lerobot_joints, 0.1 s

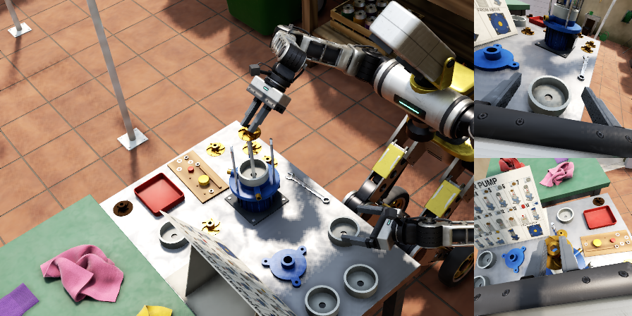R joints 122 31 -84 81 -105 84 50, 588 -151 310, 77 0 -64, 0 -100 0, 21. L joints 66 68 -69 109 -45 35 -58, 482 141 70, 36 -88 -31, -93 -37 0, 100. Torso joints 159. Base. Camera 1283 850 1438, -38 -59 -71, -78 62 -10
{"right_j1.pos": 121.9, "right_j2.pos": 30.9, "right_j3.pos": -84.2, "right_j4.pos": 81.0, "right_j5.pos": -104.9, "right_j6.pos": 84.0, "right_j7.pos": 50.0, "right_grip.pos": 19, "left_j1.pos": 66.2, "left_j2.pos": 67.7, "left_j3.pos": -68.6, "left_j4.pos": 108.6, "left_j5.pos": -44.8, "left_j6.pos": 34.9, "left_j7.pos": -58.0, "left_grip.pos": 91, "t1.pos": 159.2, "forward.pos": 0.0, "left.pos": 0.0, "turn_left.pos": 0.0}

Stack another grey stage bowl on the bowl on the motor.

{"right_j1.pos": 120.4, "right_j2.pos": 32.4, "right_j3.pos": -84.6, "right_j4.pos": 83.9, "right_j5.pos": -105.8, "right_j6.pos": 82.8, "right_j7.pos": 51.3, "right_grip.pos": 0, "left_j1.pos": 66.2, "left_j2.pos": 67.7, "left_j3.pos": -68.6, "left_j4.pos": 108.6, "left_j5.pos": -44.8, "left_j6.pos": 34.9, "left_j7.pos": -58.0, "left_grip.pos": 91, "t1.pos": 159.2, "forward.pos": -0.1, "left.pos": 0.0, "turn_left.pos": 0.0}
